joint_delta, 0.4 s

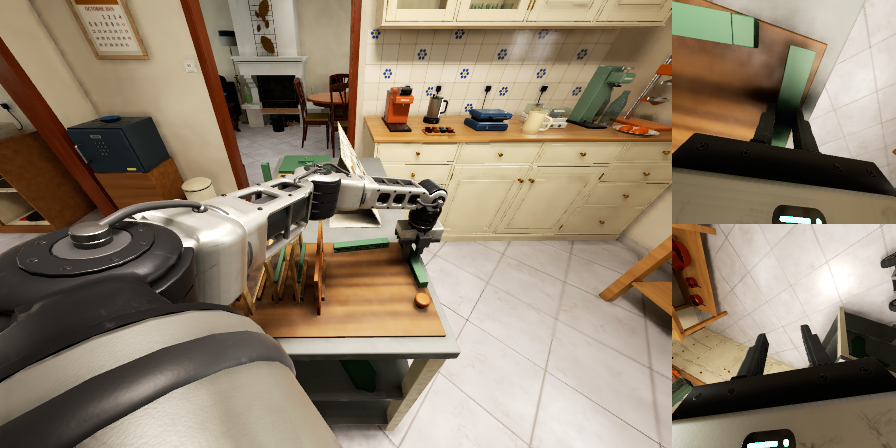R joints 137 71 -108 117 -84 96 -30, 407 -332 364, 36 -11 -93, -89 27 -38, 46. L joints 74 28 -89 52 -98 76 75, 575 249 34, 1 1 -100, 77 -63 0, 23. Torso joints 471. Base. Head 47 38. Camera 99 63 517, 54 57 -62, 73 -68 0

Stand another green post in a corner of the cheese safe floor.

L570572516664515588586477 B500500500 E499500
